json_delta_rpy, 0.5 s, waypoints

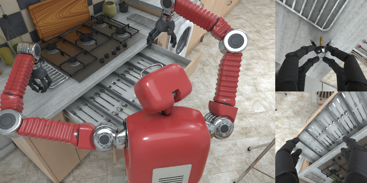R 544 -78 434, 6 3 -100, -6 100 2, 117, tips 18 -67 147, 18 66 147, -18 66 147, -18 -66 147. L 453 564 251, -2 7 -100, -26 -97 -6, 30, tips 19 21 147, 18 -24 146, -18 -12 147, -18 12 146. Camera -331 209 1021, 67 -14 -73, -15 -99 5

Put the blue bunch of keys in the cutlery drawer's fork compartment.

{"right": {"position": {"x": 5.9, "y": -92.1, "z": -75.1}, "rotation": {"roll": 4.2, "pitch": -13.1, "yaw": 9.5}, "grip": 0.68, "thumb": {"thumb_x": 0.0, "thumb_y": 13.7, "thumb_z": 0.1}, "index": {"index_x": 0.0, "index_y": -20.2, "index_z": 0.0}, "middle": {"middle_x": 0.0, "middle_y": -20.2, "middle_z": 0.0}, "ring": {"ring_x": 0.0, "ring_y": 20.2, "ring_z": 0.0}}, "left": {"position": {"x": -10.2, "y": -122.8, "z": 4.0}, "rotation": {"roll": -1.4, "pitch": -0.4, "yaw": -5.2}, "grip": 0.12, "thumb": {"thumb_x": -0.1, "thumb_y": -8.0, "thumb_z": -2.1}, "index": {"index_x": 0.0, "index_y": 8.6, "index_z": -2.1}, "middle": {"middle_x": 0.0, "middle_y": 10.1, "middle_z": -4.4}, "ring": {"ring_x": 0.0, "ring_y": -9.5, "ring_z": -3.9}}}
